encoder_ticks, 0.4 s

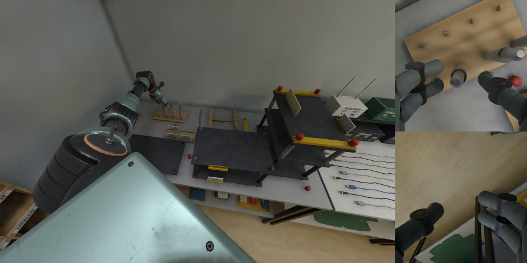R joints -40 12 130 0 -85 -70, 227 -301 812, 9 -15 -98, 21 97 -13, 36, tips 0 -27 145, 12 26 147, -12 26 147. L joints 34 53 43 49 -72 56, 529 710 949, 33 7 -94, 5 -100 -6, 36, tips 0 27 145, 12 -26 146, -12 -26 146. Torso joints 785. Base. Head 40 50. Camera 111 51 1542, 49 41 -77, 64 -77 0
1591,2188,3529,2051,1079,1253,36,0,-27,145,12,26,147,-12,26,147,2434,2646,2539,2607,1224,2685,36,0,27,145,12,-26,146,-12,-26,146,785,0,0,2048,2503,2618

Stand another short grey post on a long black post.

1590,2189,3530,2052,1080,1254,36,0,-27,145,12,26,147,-12,26,147,2450,2620,2475,2592,1271,2650,36,0,27,145,12,-27,146,-12,-26,146,785,0,0,2048,2503,2618
